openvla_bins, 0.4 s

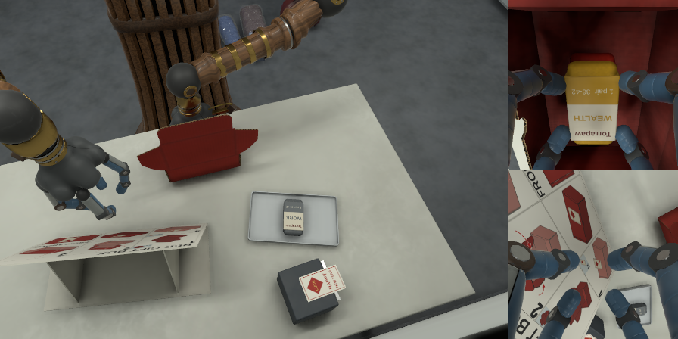R -326 58 807, 16 49 86, 87 -49 12, 49, tips 0 -34 178, 34 0 179, 0 34 179, -34 0 179. L -166 -70 1118, 0 49 87, 87 43 -24, 78, tips 0 49 179, 48 -4 178, 3 -48 178, -48 2 178. Base. Camera 992, 0 -49 -87

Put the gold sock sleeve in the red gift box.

128 128 128 127 129 111 65 128 128 128 128 128 128 128 128 128 128 128 128 127 121 120 128 128 128 113 128 133 128 133 129 128 128 123 128 123 128 128 128 128 128
